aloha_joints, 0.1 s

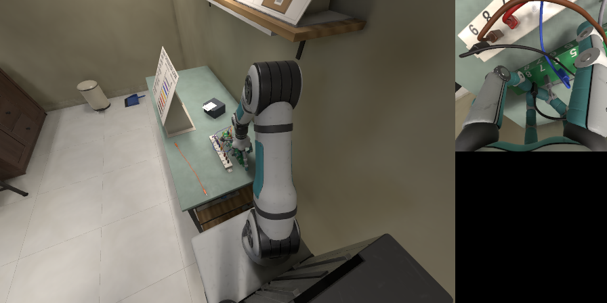R joints 18 30 115 -7 37 72, 500 -163 35, -5 -6 -100, 9 -99 5, 8, tips 0 -12 131, 101 -33 138, 7 12 132, -6 9 131, -103 -33 137. Torso joints 640. Base. Head -25 51. Camera 11 154 780, 57 -27 -78, -42 -91 0
[0.318, 0.518, 2.007, -0.116, 0.644, 1.259, 0.05, 0.000, -0.012, 0.131, 0.101, -0.033, 0.138, 0.007, 0.012, 0.132, -0.006, 0.009, 0.131, -0.103, -0.033, 0.137, 0.640, 0.000, 0.000, 0.000, -0.438, 0.893]

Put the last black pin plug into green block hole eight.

[0.318, 0.519, 2.007, -0.116, 0.643, 1.259, 0.12, 0.000, -0.018, 0.133, 0.111, -0.036, 0.130, 0.010, 0.014, 0.132, -0.011, 0.014, 0.132, -0.112, -0.036, 0.129, 0.640, 0.000, 0.000, 0.000, -0.438, 0.893]
